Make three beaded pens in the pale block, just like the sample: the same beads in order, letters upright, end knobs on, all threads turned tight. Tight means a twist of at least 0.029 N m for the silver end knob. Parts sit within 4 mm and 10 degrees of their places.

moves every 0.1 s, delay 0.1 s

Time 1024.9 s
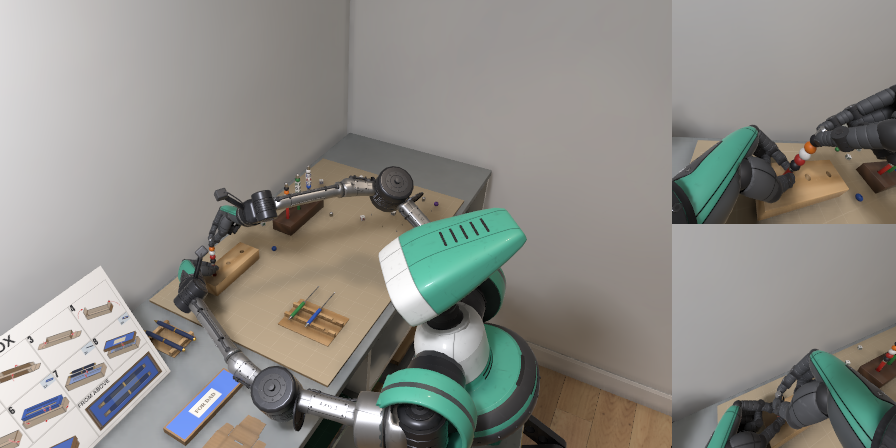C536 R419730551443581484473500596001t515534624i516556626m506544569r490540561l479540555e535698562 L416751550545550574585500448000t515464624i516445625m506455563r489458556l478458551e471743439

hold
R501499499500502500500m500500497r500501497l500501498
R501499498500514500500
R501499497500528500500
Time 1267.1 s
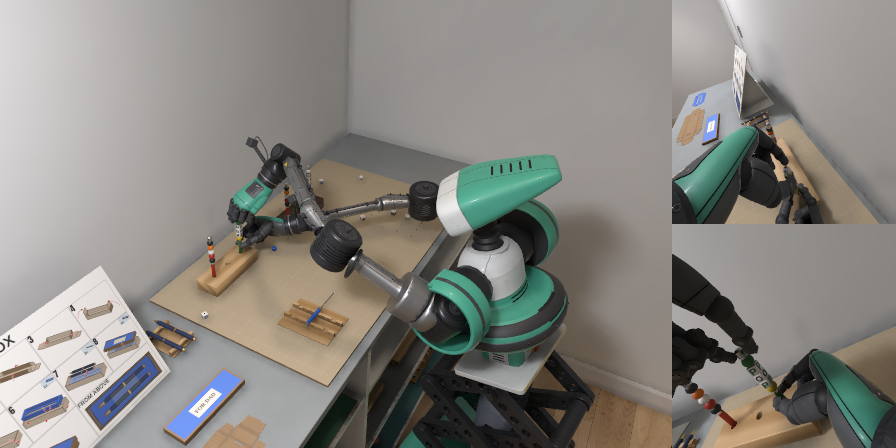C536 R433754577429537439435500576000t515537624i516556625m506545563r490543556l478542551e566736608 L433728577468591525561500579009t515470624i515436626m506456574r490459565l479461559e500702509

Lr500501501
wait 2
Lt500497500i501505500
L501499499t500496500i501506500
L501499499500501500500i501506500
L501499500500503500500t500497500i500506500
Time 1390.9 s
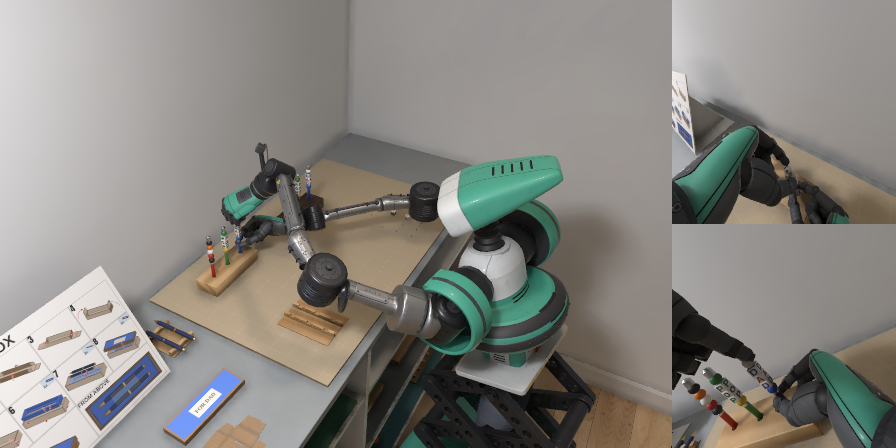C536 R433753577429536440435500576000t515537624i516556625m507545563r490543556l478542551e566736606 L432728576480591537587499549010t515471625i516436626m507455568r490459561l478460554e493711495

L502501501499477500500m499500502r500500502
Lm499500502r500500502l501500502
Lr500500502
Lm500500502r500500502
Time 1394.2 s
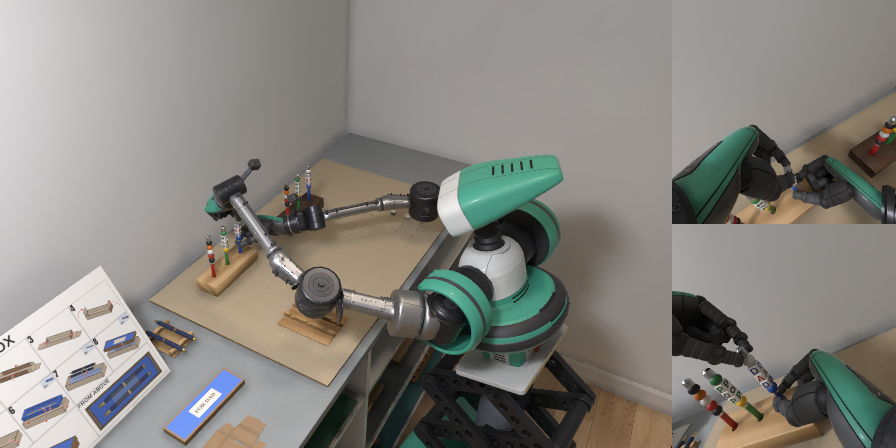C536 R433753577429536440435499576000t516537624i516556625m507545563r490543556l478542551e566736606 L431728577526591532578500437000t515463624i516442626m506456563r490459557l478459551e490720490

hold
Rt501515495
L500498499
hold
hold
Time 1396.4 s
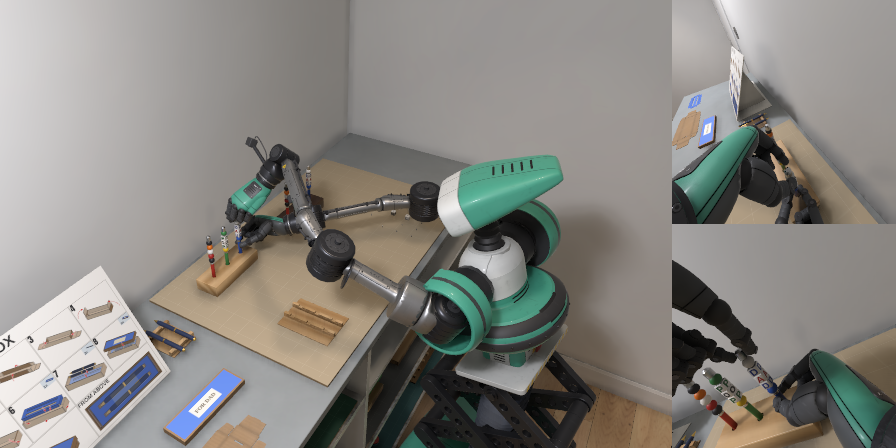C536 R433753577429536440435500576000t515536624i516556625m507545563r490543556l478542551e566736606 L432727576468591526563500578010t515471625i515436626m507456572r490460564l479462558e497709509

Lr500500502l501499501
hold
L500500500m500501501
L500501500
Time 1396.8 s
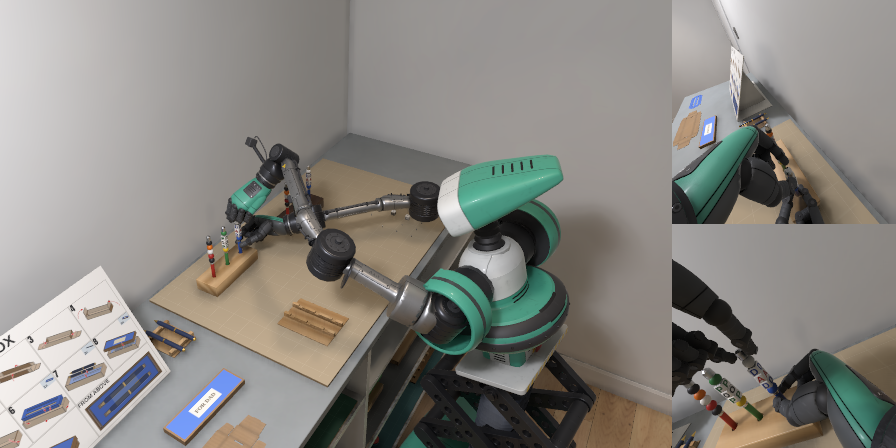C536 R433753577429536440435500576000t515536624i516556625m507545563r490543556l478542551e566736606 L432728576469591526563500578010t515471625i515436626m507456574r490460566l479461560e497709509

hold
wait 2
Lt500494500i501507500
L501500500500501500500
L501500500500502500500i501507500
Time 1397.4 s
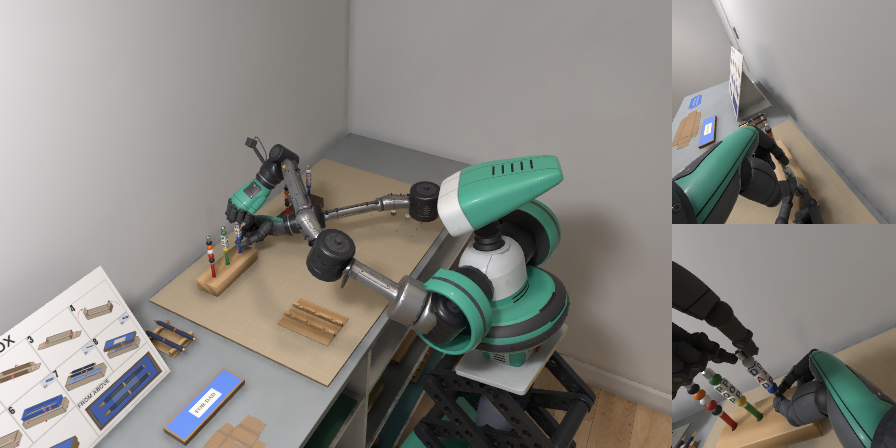C536 R433753577429536440435500576000t515536624i516556625m507545563r490543556l478542551e566736606 L432728576469591526563500578008t515470625i515437626m507457575r490460566l479461560e497709509

L500499500500504500500t500495500i501507500
L500499499500512500500t500497499i500504499
L499500499501522500500t501493498i501508497m500500498r500500498l500500499
L498500497501533500500t501489496i502512495m500500497r500500497l500500497
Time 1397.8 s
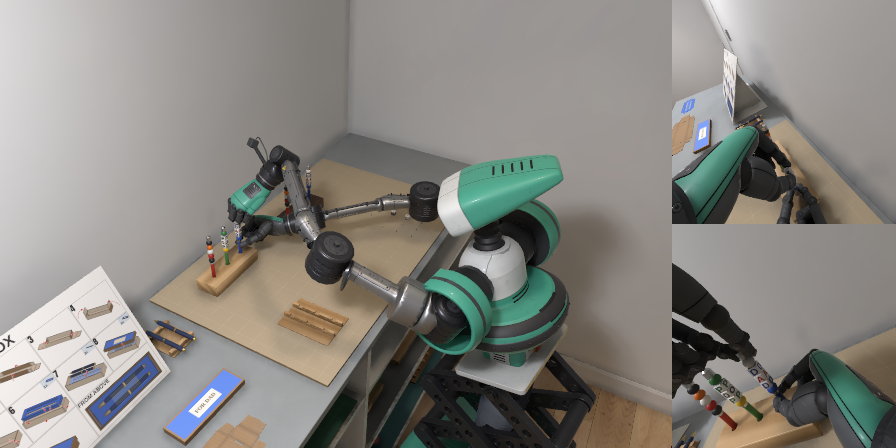C536 R433753578429536440435500576000t515536624i516556625m507545563r490543556l478542551e566736606 L432728577471592528570500571002t515466625i516442627m507457575r490460566l479461560e496709506

L498500497501542500500t501486495m500500497e491509452
L497499498501547500500t501485495m500500497r500500497l501500497
L497498499500549500500t501488496i501510495m500500497r500500497l501499497
L497498500501550500500i501512495m500500497
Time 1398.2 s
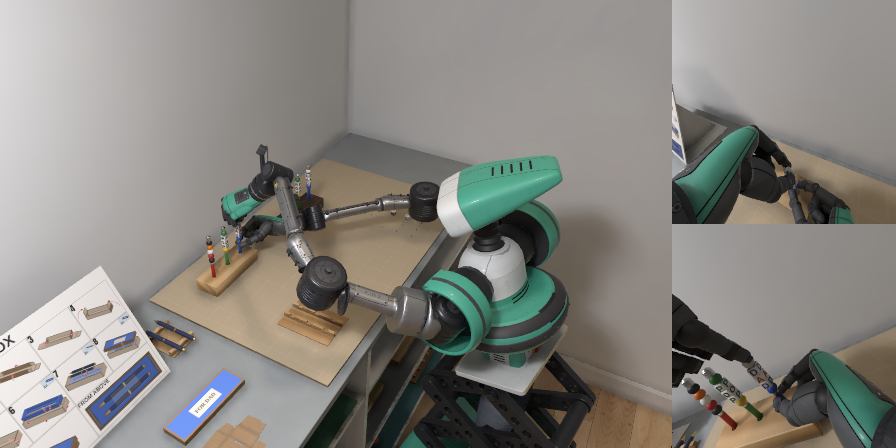C536 R433753577429536440435500576000t515536624i516556625m507545563r490543556l478542551e566736606 L431728576492591540598500521000t515464624i517443626m507457571r490460563l479461557e491714488

L496498501501548500500t502490497m500500497r500500497l500500498
L496498501501543500500m500500497r500499497l500500498e499507508
L497498502502535500500
L499498501502520500500m500500497r500499497l500499498
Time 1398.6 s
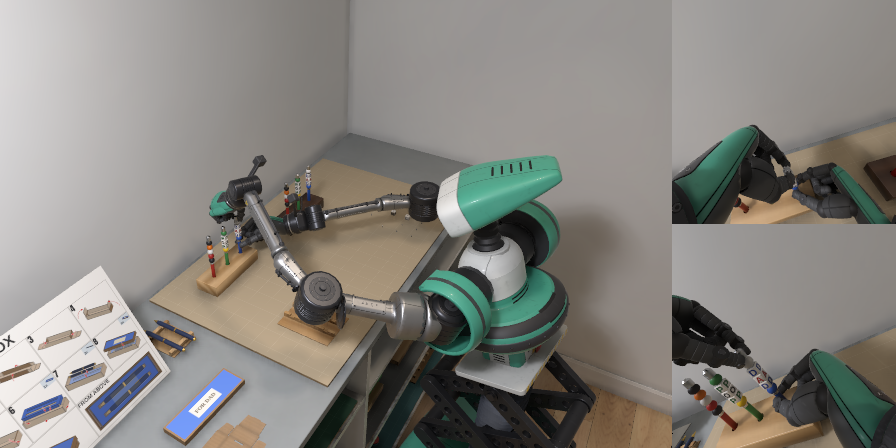C536 R433753577429536440435500576000t515536624i516555625m507545563r490543556l478542551e566736606 L431728576519592535588499452000t515464624i516443626m507456568r490460560l479460554e490719485

L500499500501507500500
hold
Lm500499498r500499499l500499499
Lt501492498i501509497
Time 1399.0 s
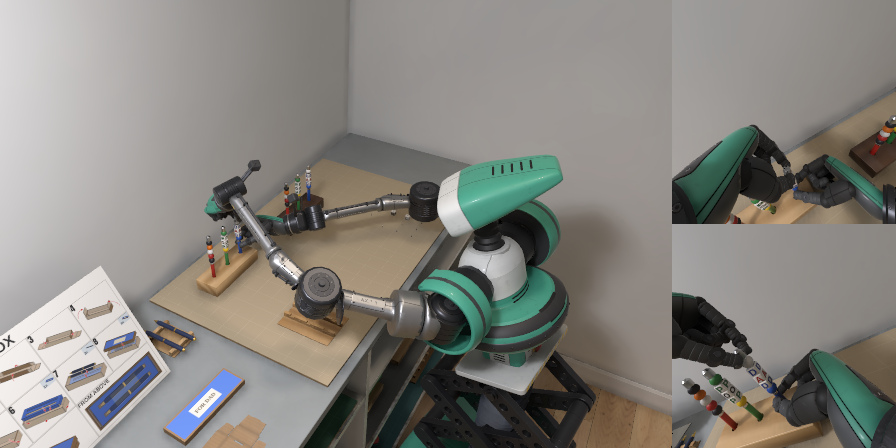C536 R433753577429536439435500576000t516536624i516555625m507545563r490543556l478542551e566736606 L431728576526591532578500437000t515464624i516443626m507456565r490459557l478459552e490719489

L501498500500496500500t500497499i500503499m500500499
L501498499500490500500t500501500i500499500m500501501r500501500l500501501
L503499499500475500500t500501500i500499500
L504500498499459500500t501502500i500498500
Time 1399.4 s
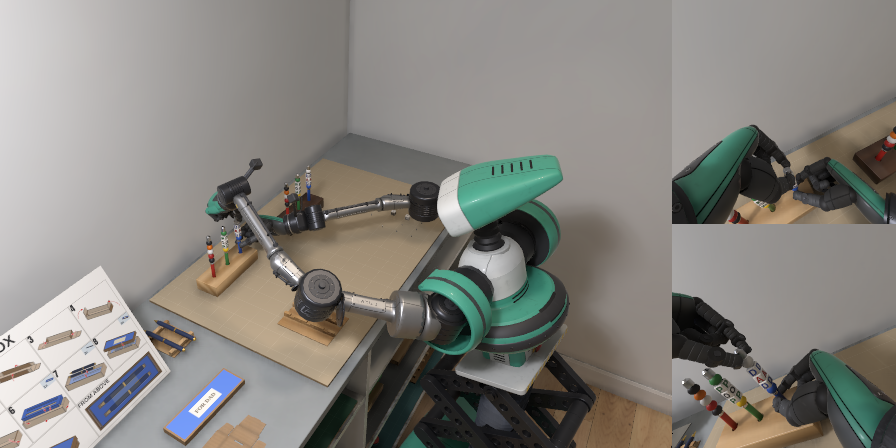C536 R433753577429536439435500576000t516536624i516555625m507545563r490543556l478542551e566736606 L431728576523591534582500443002t514466624i516442626m507456564r490458557l478459551e490719487

L505500499499450500500t501502500i500498500
L505500501499447500500t500505500i499494500m500500502r500500502l501500501e505481515
L504501502499444500500t500504500m500500505r500501504l501502502e507478533
L504500502499443500500t500502500i499496500m500500504l501501505e509482551
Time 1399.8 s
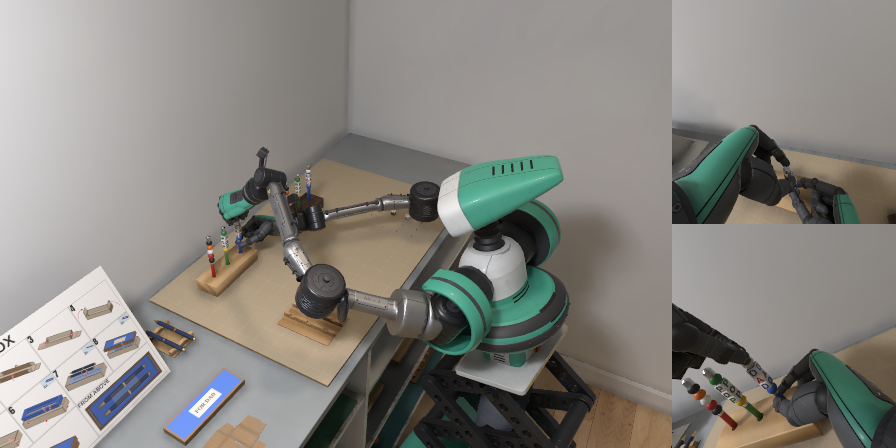C536 R433753577429536440435500576000t515536624i516555625m507545563r490543556l478542551e566736606 L431728576493591540598500519007t515469624i515438626m507456566r490459558l478460553e491714485

Rt503517494 L504500502499450500500r500500506e512487555
L503500502499461500500m499500502l500500503
L502500501499477500500l500500502
Lm500500502r500500502l500500502
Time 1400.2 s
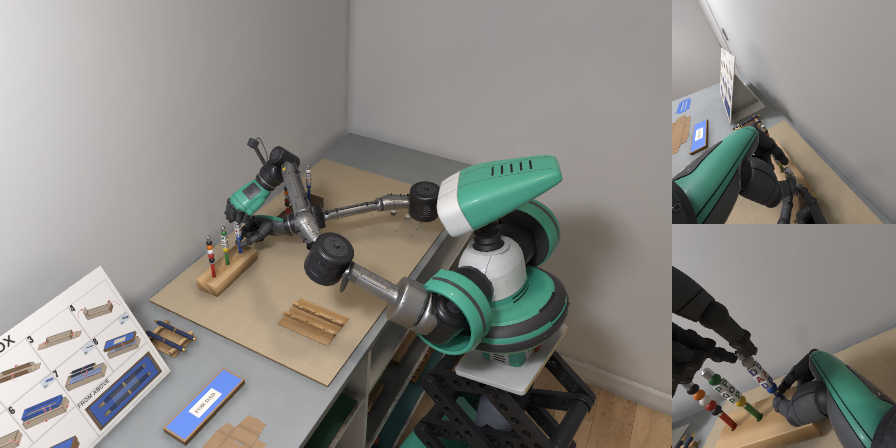C536 R433753578429536440435500576000t516536624i516555625m507545563r490543556l478542551e566736606 L432728577469591528566499575010t515470624i515435626m506457570r490460564l479461557e496709505

Lm500500502r500500502
Lm500500502
Lm500500502
Lm500500502l500500501
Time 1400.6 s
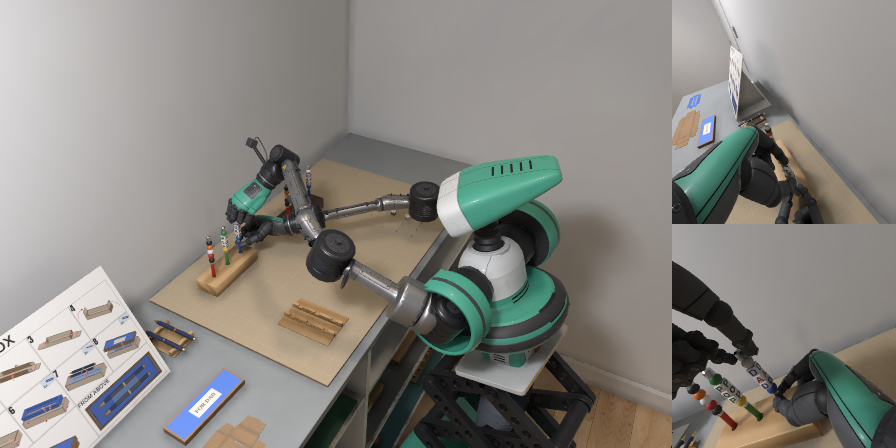C536 R433753577429536440435500576000t516536624i516555625m507545563r490543556l478542551e566736606 L432728576469591526563500577010t515470624i515435626m506457572r490460566l479461559e497709509

Lm500500502
hold
hold
L500499500t500495500i501507500
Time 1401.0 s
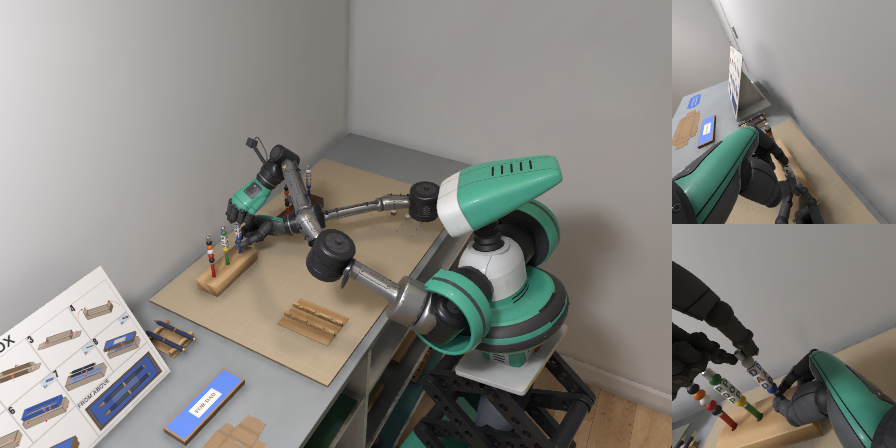C536 R433753577429536440435500576000t516536624i516555625m507545563r490543556l478542551e566736606 L432728576469591526564500577010t515470624i515435626m507457574r490460566l478461560e497709509

L500498500
Lt500495500i501507499
L500499500499501500500t500496500i501507499
L500499500499502500500t500500499i500503499
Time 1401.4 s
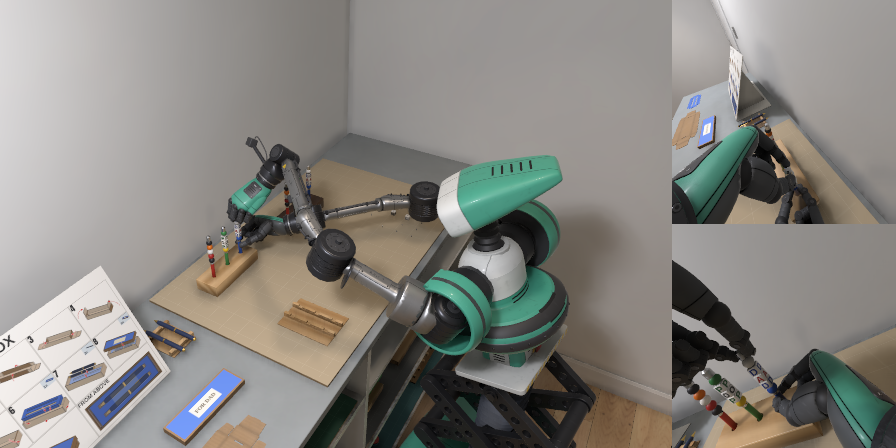C536 R433753577429536440435500576000t516536624i516555625m507545563r490543556l478542551e566736606 L432728577469591526564500577002t515466625i516441626m506457574r490460566l478461560e497708509

L500499499500504500500t501495498i501506498m500500499r500500499l501500499
L500500498501512500500t501491497i502510497m500500497r500500497l501500497
L499500498501522500500t501487496i502511496
L498499498500533500500m500500497r500500497
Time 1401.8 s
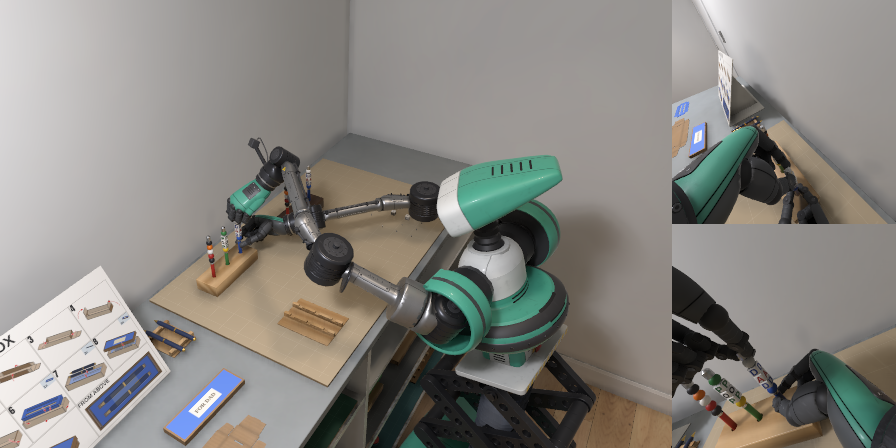C536 R433753578429536440435500576000t516536624i516555625m507545563r490543556l478542551e566736606 L432728577472591530574500568001t515466624i516443626m506457572r490460564l479461558e496709505

L498499498500542500500m500500497r500500497l501500497e491508455
L497499498501547499500m500500497
L497499499501549499500m500500497r500500497
L496500500501549500500m500500497r500500497l500500498
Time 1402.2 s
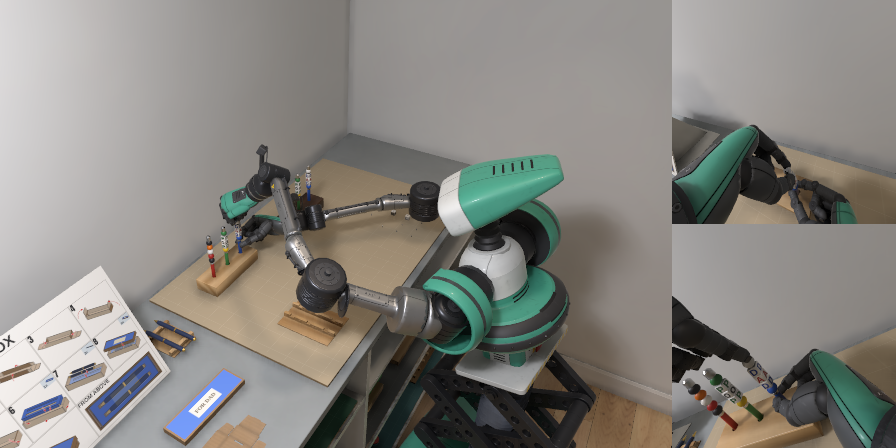C536 R433753577429536440435499576000t516536624i516555625m507545563r490543556l478542551e566735606 L431728576496592540599499511000t515465624i516443625m507457569r491460561l480461555e492713488

L496499500501548500500
L496498500502543500500t502489497m500500497r499499497l500500498
L497498501502535500500
L499499501501520500500e500499514
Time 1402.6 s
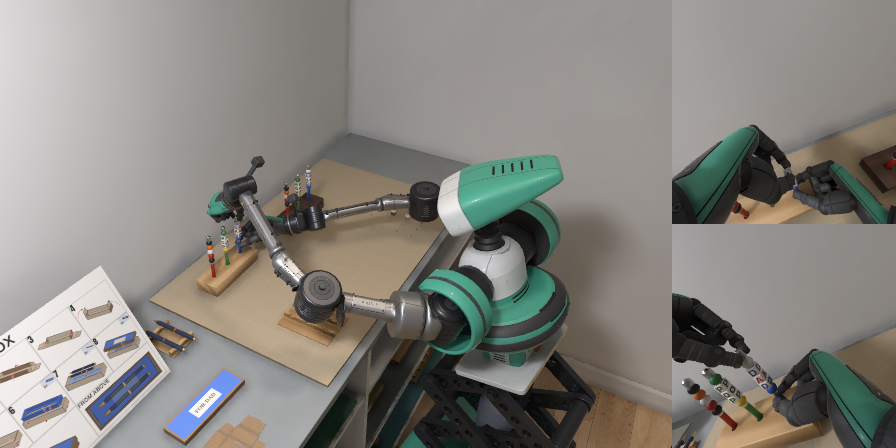C536 R433753577429536440435500576000t516536624i516555625m507545563r490543556l478542551e566736606 L431728576522592534585499447000t515465624i516443625m507456566r490460558l479461553e490719486

L501499501501507500500m500499498r500499499l500499499
hold
hold
Lm500499499r500499499l500499499
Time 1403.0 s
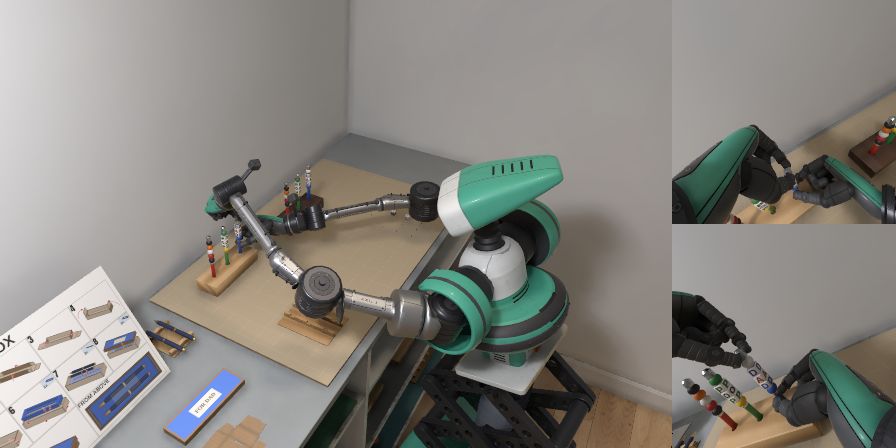C536 R433753577429536440435500576000t516536624i516555625m507545563r490543556l478542551e566736606 L431728576526591532577500437001t515465624i516443625m507455563r490459557l479460552e490719489

hold
L500499499
L499498499
hold
hold
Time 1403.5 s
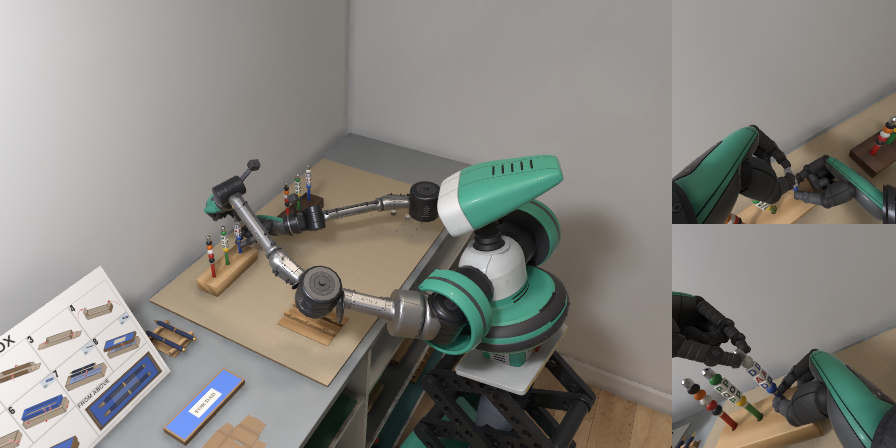C536 R433753577429536440435500576000t516536624i516555625m507545563r490543556l478542551e566736606 L431728576526591532578500437001t515465624i516443625m507455563r490458556l478459551e490719489

Rt501517494
hold
L501499500500498500500t501494498i501505498
L501499499500495500500t500499500i500501500
L502499498499483500500t500501500i500499500
L503499498499466500500t500502500i500499500
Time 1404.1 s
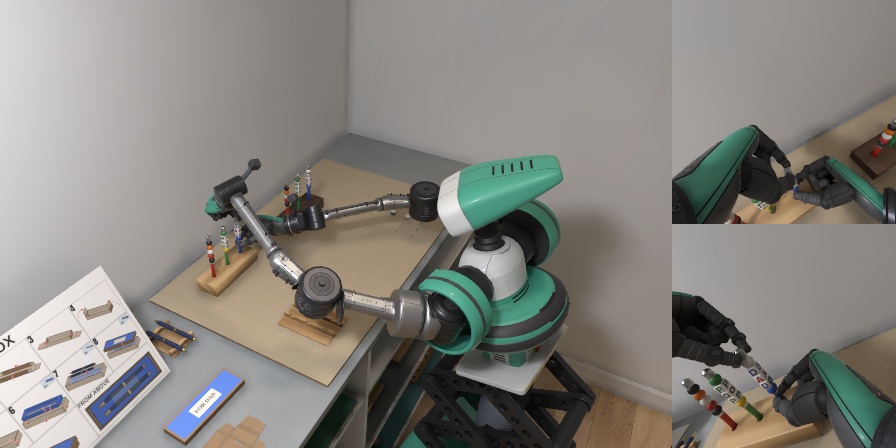C536 R433753577429536440435500576000t516536624i516555625m507545563r490543556l478542551e566736606 L431728576525591533580500440002t515465624i516442626m507455563r490458556l478459551e490719488

L505499499499454500500t500502500i500498500
L505500500500448500500t500503500i499497500e505483503
L505501502499445501500t500504500i499496500e506479523
L504500502499443501500t500502500i499496500m500500502r500501502l500501501e508480542
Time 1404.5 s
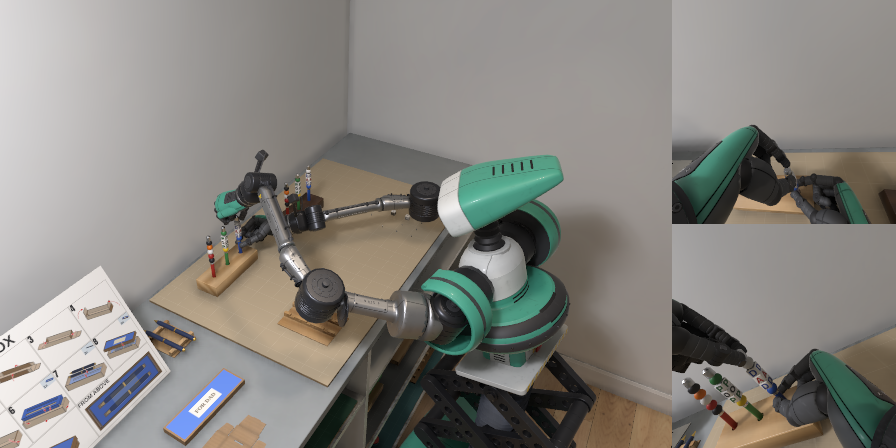C536 R433753577429536440435500576000t515536624i516555625m507545563r490543556l478542551e566736606 L431728576501591541600499498006t515468624i516440626m507455563r490458556l478459551e491715484

L504499503499446501500m500502507r500503503l500502505e511484554
L503500502499455500500m500501505r500501506l500501504
L503499502499469500500m500501507
L502501500499485500500m499499504r500501503l501500502
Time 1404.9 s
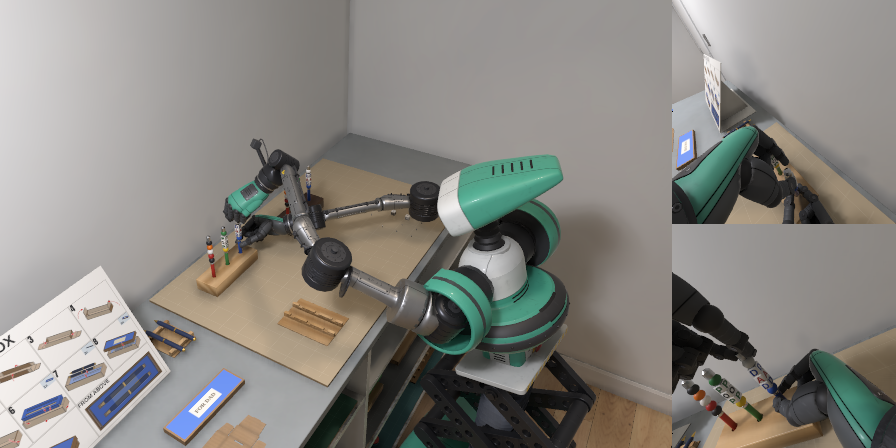C536 R433753578429536440435500576000t515536624i516555625m507545563r490543556l478542551e566736606 L432727576472591531573500568009t515470624i515436626m507456568r490460559l478461554e495708503

Lr500500502
Lm500500502r500500502
Lm500500502r500500502l500500502
Lr500500502
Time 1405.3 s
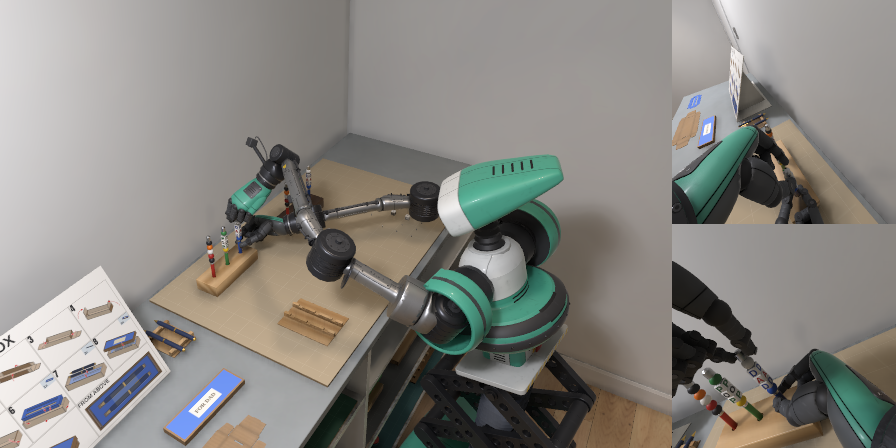C536 R433753577429536440435500576000t515536624i516555625m507545563r490543556l478542551e566736606 L432728576468591526563500577010t515470624i515436626m506456572r490460563l479461556e497708509

Lm500500502r500500502l500500502
L500500500l500500502
hold
hold
hold
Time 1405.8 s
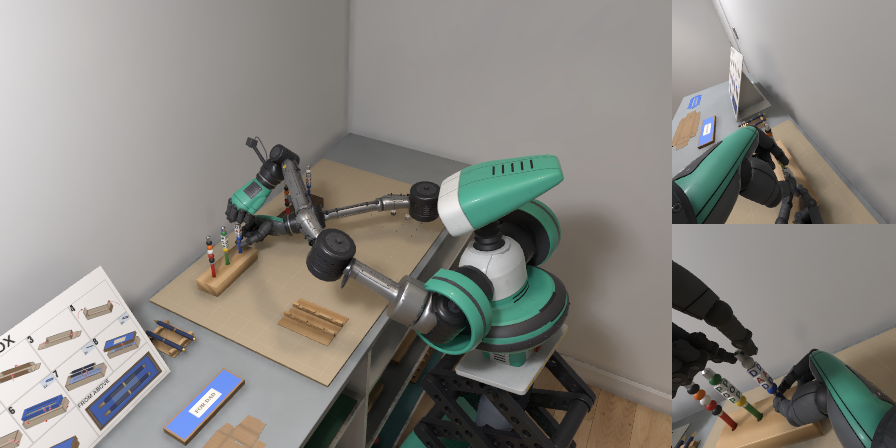C536 R433753577429536440435500576000t515536624i516555625m507545563r490543556l478542551e566736606 L432728576468591526563500577009t515470624i515436626m506456574r490460566l478461559e497708509

L501500500t500495500i500506500
L502500500500500499500
Li501507500
L501499500500501500500t500496500i501507500
L501499500500502500500t501500500i500503499
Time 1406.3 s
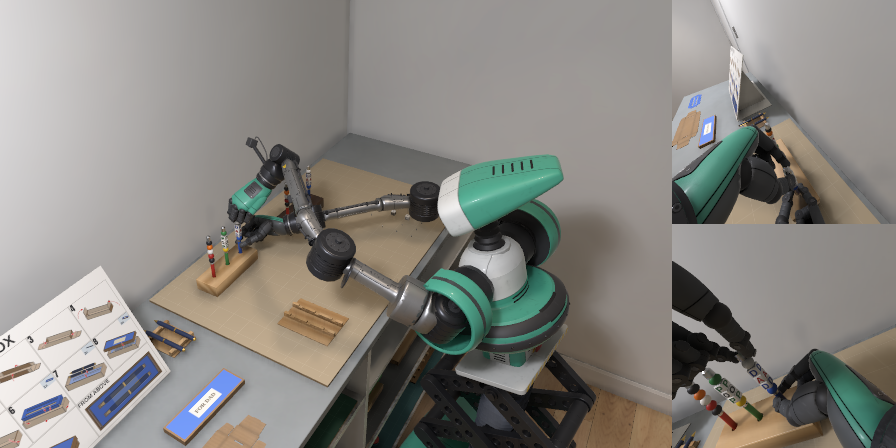C536 R433753577429536440435500576000t515536624i516555625m507545563r490543556l478542551e566736606 L432728576469591526564500577003t515466624i516441626m506456574r490460566l478461559e497708509

L500499500500504500500t501495498i501506497m500500499l501500499
L500500499500512500500t501490497i502509496m500500497r500500497l501500497
L499500498500522500500t501487496i502511496
L498499497500534500500m500500497r500500497e491504457
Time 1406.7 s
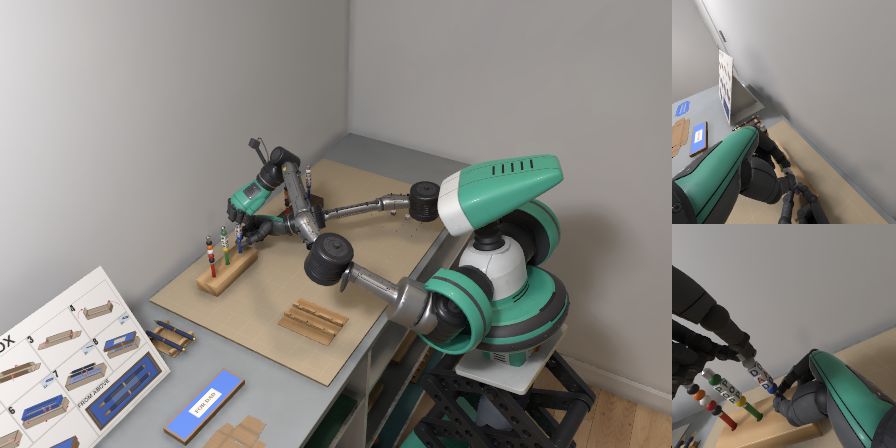C536 R433753578429536439435500576000t515536624i516555625m507545563r490543556l478542551e566736606 L432728577473592530573500568001t515465624i516443625m506456573r490460564l479461558e496709505

L497499498501542499500m500500497r500500497l500500498
L497499498501547499500t501490497m500500497l500500498
L497499499501549500500m500500497r500500497l500499498
L497499500501549500500m500500497r500500497l501499498e497514479
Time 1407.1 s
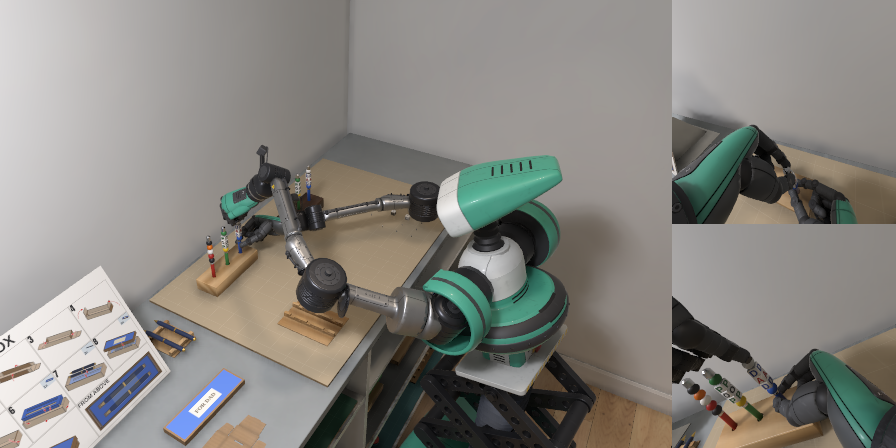C536 R433753577429536440435500576000t515536624i516555625m507545563r490543556l478542551e566736606 L432728576496592539599499511000t515465624i516443626m506456569r491460561l479461555e492713488

L496498500501548500500
L496498501502543500500m500500497r500499498l500499498
L497500502502535500500
L498499501502520500500
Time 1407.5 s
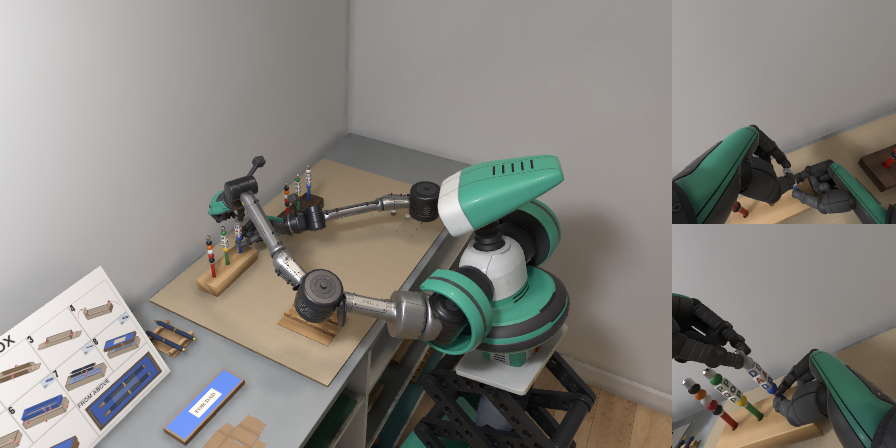C536 R433753577429536440435500576000t515536624i516555625m507545563r490543556l478542551e566736606 L431728576522592534584499447000t515465624i516443626m507456566r491460558l479459553e490718485

L500498500501507500500m500500497r499499498l500499498
hold
hold
Lm500499499r500498499
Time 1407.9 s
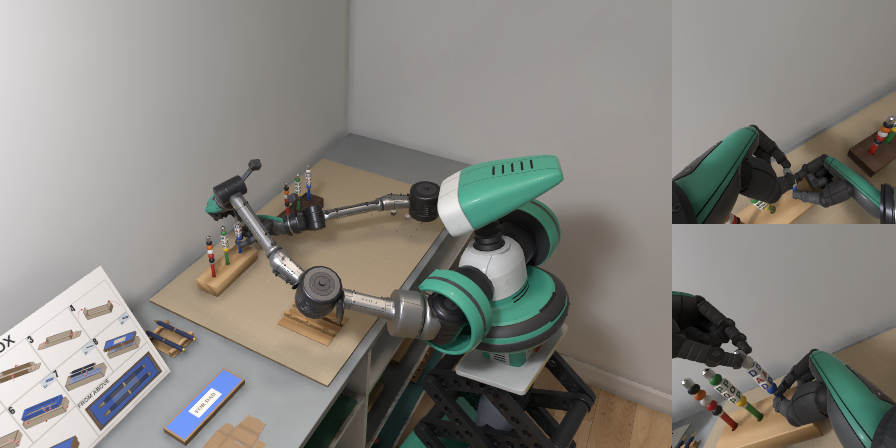C536 R433753577429536440435500576000t515536624i516555625m507545563r490543556l478542551e566736606 L431728576526591532577500437000t515465624i516443626m507456563r490459556l478458551e490719489

L500500500
L501499500500498500500t501495498i501506498r500499500
L501499499500494500500t500501500i500501500m500501500r500501500
L501499499499483500500i500499500
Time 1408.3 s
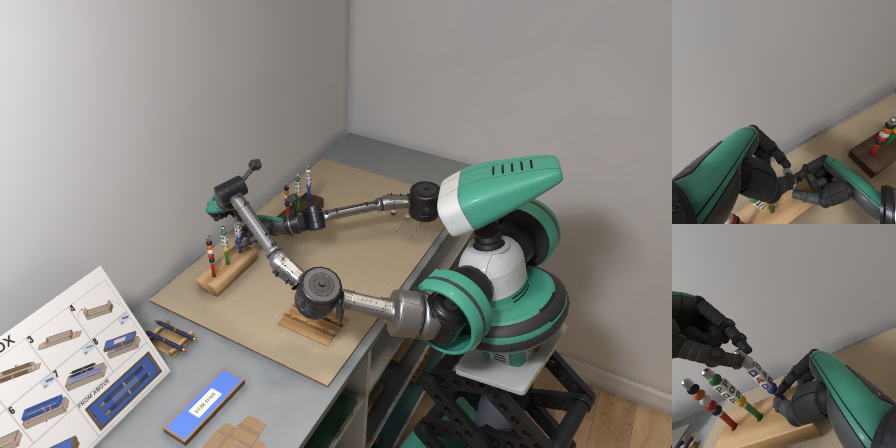C536 R433753577429536440435500576000t515536624i516555625m507545563r490543556l478542551e566736606 L431728577525591532579500439002t515465624i516443626m507455562r490457556l478458551e490719488

L503499499499466500500t500501500i500498500r500501500
Re499500500 L505499499499454500500t501502500i500498500e504486487
L506500499500448500500t500503500i499497500e505481503
Rt503517494i503484494 L505500501499445500500t500503500i499495500m500502503r500501502l500502502e506481523
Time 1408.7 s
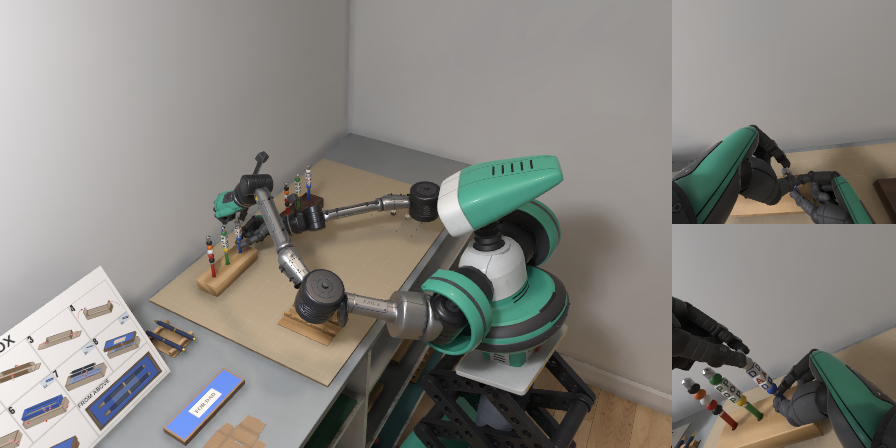C536 R433753577429536440435500576000t515536624i516555625m507545563r490543556l478542551e566736606 L432728576506591540599499488004t515467624i516441626m507456562r490459556l478458551e491716483

L503500502499443500500m500501507r500501506l501502505e508480543
L503499503499446501500t500501500m500501506r500501505l500501504
L503499502498455501500l501502504
L503499501498469500500m499498504r500499504l500501504
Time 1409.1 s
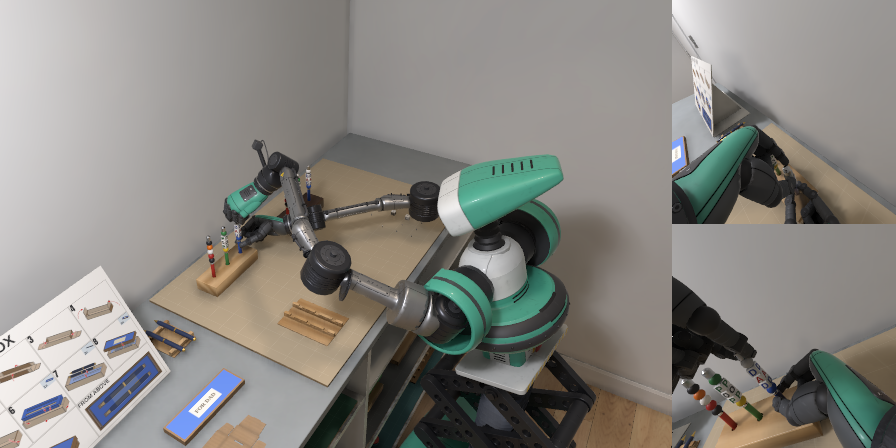C536 R433753577429536439435500576000t516537624i518556626m507545563r490543556l478542551e566736606 L432728577474591533578499563008t515470624i515436626m507457568r490460561l479460555e494709498

L502500500499485500500m499499504l500501504
Lr500499503
Lm500500502r500500502
Lm500500502
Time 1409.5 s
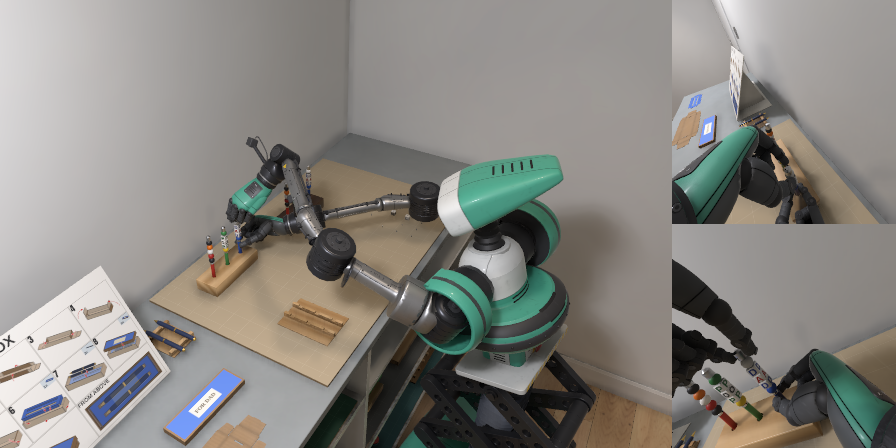C536 R433753577429536440435500576000t516537624i518556626m507545563r490543556l478542551e566736606 L432728576468591526563500578009t515470624i515436626m506456572r490459565l478461559e497708509

Lt500495500i500506500r500501501
L500500500
L499500499499501499500i500507499
L499500499500502499500t500496500i501507499
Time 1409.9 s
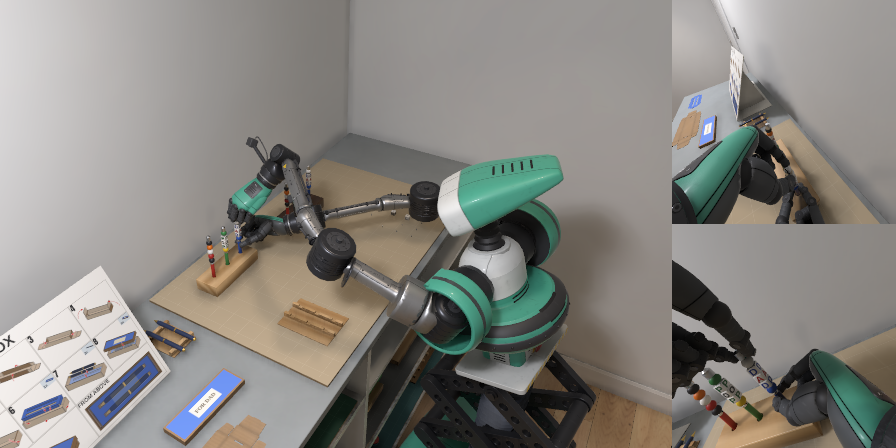C536 R433753578429536440435500576000t516537624i518556626m507545563r490543556l478542551e566736606 L432728576469591526563500577003t515466624i516441626m506456574r490460566l478461559e497708509

L500500499500507500500t500499500i500503499
L500499499500516500500t501494498i501506498m500500499r500500499
L499499499500527500500t501490496i502510496m500500497r500500497l501500497
L498500498501538500500t501488496i502511496e490506454
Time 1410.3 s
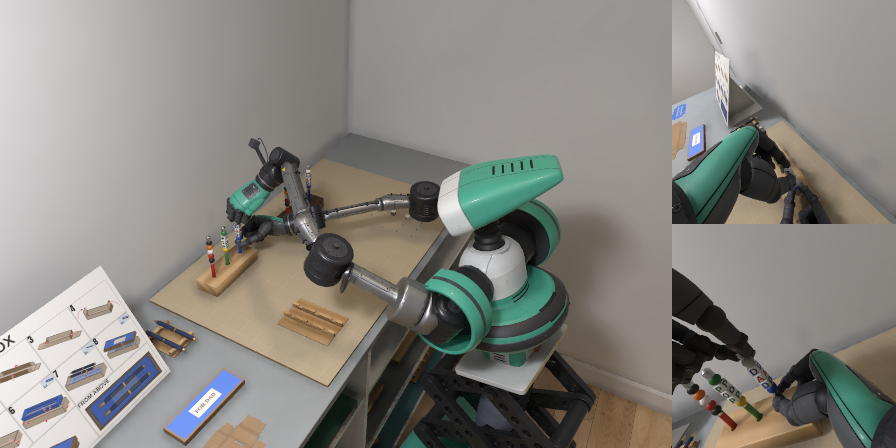C536 R433753578429536439435500576000t516537624i518556626m507545563r490543556l478542551e566736606 L432728576474592530576500565002t515466624i516443625m506456574r490460565l478461559e496708504

L498500498501545499500m500500497r500500497
L498499498501548499500m500500497r500500497l501499497
L497499499501549500500m500500497
L496498500502549500500m500500497r500500497
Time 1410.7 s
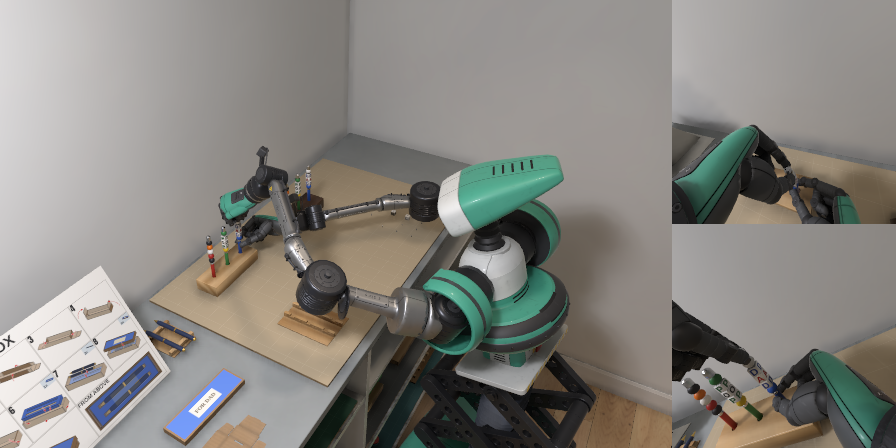C536 R433753577429536440435500576000t516537624i518556626m507545563r490543556l478542551e566736606 L432728576499592539600499504000t515465624i516443625m506456570r491460561l479461555e492713487

Rt503516494i501483493 L496498501502546500500m500500497r499500497l500500498e496509501
L497498501502541500500
L499498502502530500500t502489497m500500497r500499498l500500498
L500498501501515500500
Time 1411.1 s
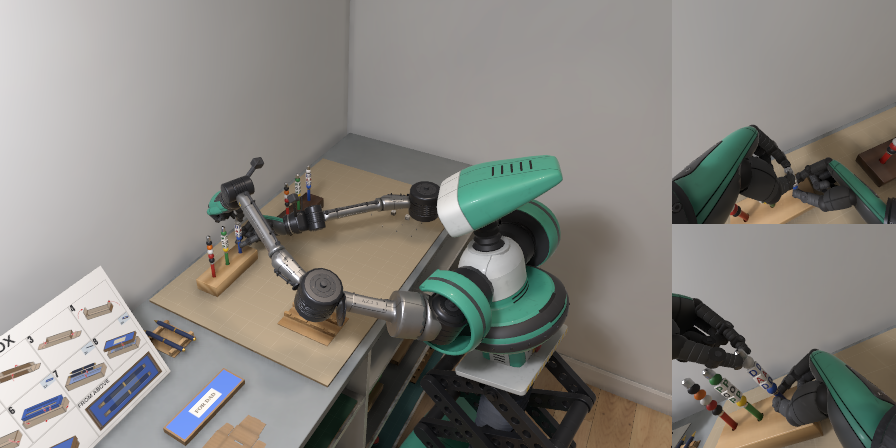C536 R433753577429536440435499576000t516536624i516555626m507545563r490543556l478542551e566736606 L431728576524591533582499443000t515465624i516443625m506456566r490460558l479460553e490718486

Lm500500497r500499498l500499499
Ri503485494
L500499500
L500499500500498500500t501494498i501506498r500499500
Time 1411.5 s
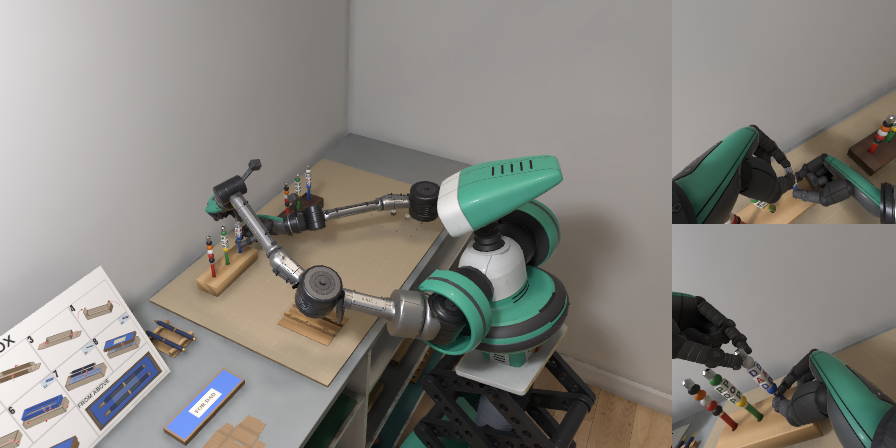C536 R433753577429536440435499576000t516536624i516555626m507545563r490543556l478542551e566736606 L431728576526591531577499437000t515465624i516443625m506456564r490459557l479459552e490718489

L500499500500495500500t500499500i500501500m500500501r500500501
L501499499500484500500t500501500i500499500l500501500
L503499498500468500500t500502500i500499500
L505500498499455500500t501502500i500498500
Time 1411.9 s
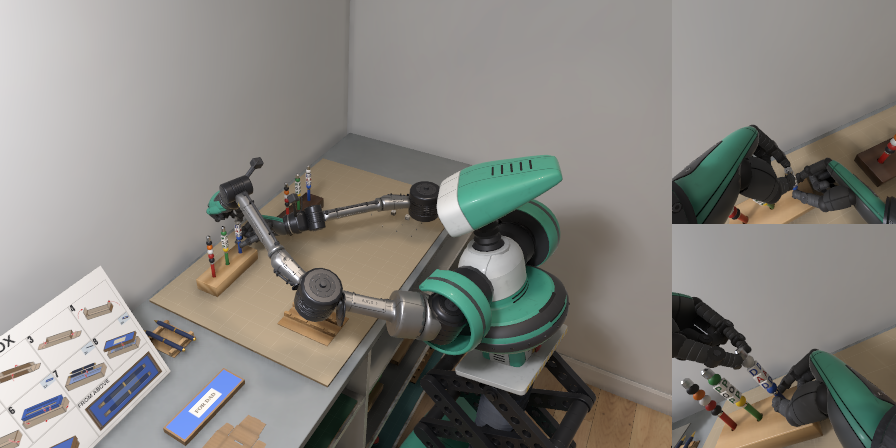C536 R433753578429536440435500576000t516536624i517555626m507545563r490543556l478542551e566736606 L431728576520591535588499452003t514466624i516441626m506456564r490459557l478460552e490718486

L505500499499448500500t501503500i500498500e505482503
L505501501499445500500t500503500i499496500e506478522
L504500502499443501500e507480542
L503500502498446501500l501500501e510485554
